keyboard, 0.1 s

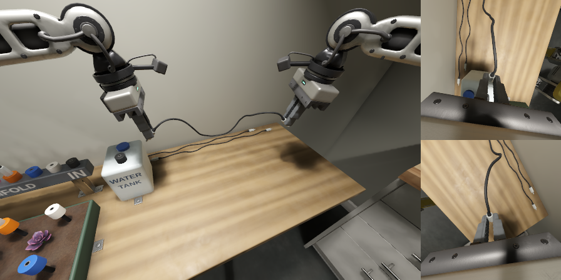R 224 223 358, -16 98 12, 2 -12 99, 11. L -158 221 297, 16 99 4, 28 -1 -96, 12. Base. Head 0 40. Camera 437, 0 64 77, 100 0 0

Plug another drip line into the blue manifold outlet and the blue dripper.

R> a9 r11 s16 e2 j3 x11 L> a1 r10 s6 i1 l3 x12
